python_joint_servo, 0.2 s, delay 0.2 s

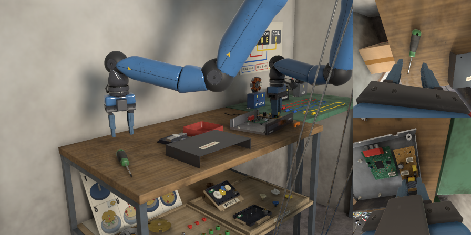R joints 13 5 94 0 -99 -22, 460 -301 51, 0 0 -100, 17 -99 0, 25. L joints 35 25 79 0 -104 125, 495 502 122, 0 0 -100, -34 -94 0, 48. Torso joints 734. Base. Camera -465 1035 427, 76 -61 -24, -63 -77 -4
right.servo_j([0.221, 0.095, 1.635, -0.002, -1.735, -0.387])
right.gripper.move(0.025)
left.servo_j([0.605, 0.433, 1.381, 0.002, -1.810, 2.188])
left.gripper.move(0.048)
torso.move(0.734)
base.move(0.000, 0.000, 0.000)

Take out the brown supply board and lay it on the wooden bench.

right.servo_j([0.221, 0.103, 1.715, -0.001, -1.822, -0.388])
right.gripper.move(0.000)
